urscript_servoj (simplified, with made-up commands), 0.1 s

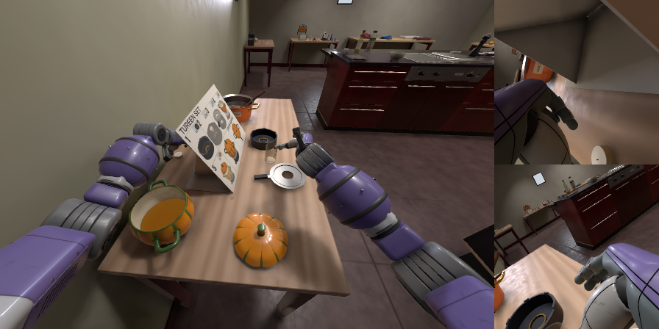R joints 68 25 -44 92 -2 -57 120, 701 -97 148, 65 56 -51, 66 -75 3, 85, tips 15 -4 124, 21 96 126, 4 96 125, -12 97 122. L joints 74 27 -19 58 31 -51 -46, 724 356 67, 33 45 -83, -82 58 -2, 37, tips 15 -11 124, 15 -82 126, 6 -44 75, -10 -40 66. Torso joints 418. Base. Head 5 43. Camera 174 7 505, 73 7 -68, 9 -100 0
right: servoj([1.1853, 0.4348, -0.7650, 1.6002, -0.0408, -0.9874, 2.0866])
right: rq_move(29)
right: set_thumb([0.015, -0.004, 0.124])
right: set_index([0.021, 0.096, 0.126])
right: set_middle([0.004, 0.096, 0.125])
right: set_ring([-0.012, 0.097, 0.122])
left: servoj([1.2901, 0.4711, -0.3336, 1.0174, 0.5436, -0.8893, -0.7969])
left: rq_move(158)
left: set_thumb([0.015, -0.011, 0.124])
left: set_index([0.015, -0.082, 0.126])
left: set_middle([0.006, -0.044, 0.075])
left: set_ring([-0.010, -0.040, 0.066])
set_torso([0.418])
set_base([0.000, 0.000, 0.0000])
set_head([0.0887, 0.7422])

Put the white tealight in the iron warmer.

right: set_thumb([0.015, -0.003, 0.124])
right: set_index([0.021, 0.097, 0.126])
right: set_middle([0.004, 0.097, 0.125])
left: servoj([1.2968, 0.4669, -0.3344, 0.9885, 0.5510, -0.8706, -0.8117])
left: rq_move(170)
left: set_thumb([0.015, -0.013, 0.124])
left: set_index([0.015, -0.080, 0.126])
left: set_middle([0.006, -0.043, 0.074])
